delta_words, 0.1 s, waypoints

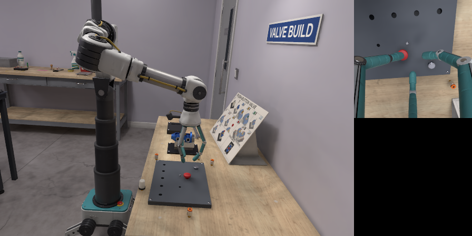R 70 456 897, 1 100 0, 58 -1 82, 42, tips 0 -27 199, 24 13 199, -24 13 199. Base. Camera 1431, 2 31 95, 100 -6 0

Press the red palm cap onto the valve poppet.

R right 2 down 11 near 24 cw 2 close 1t500500500i500500500m500500500
